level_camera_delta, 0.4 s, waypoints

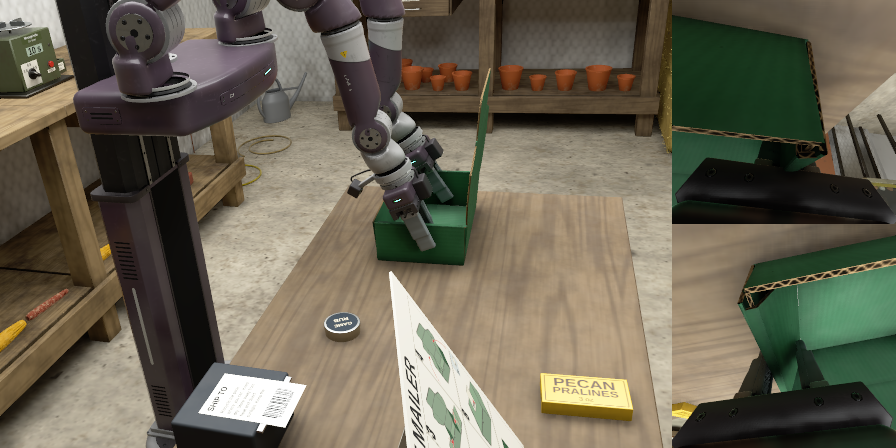R 118 590 1097, 39 92 -5, 24 -5 97, 34. L 184 610 1326, 53 84 -12, 29 -4 96, 14. Base. Camera 640, -4 45 89, 100 8 0

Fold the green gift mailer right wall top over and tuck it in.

R503504498496501494491 L502506501502501495491 B501500500
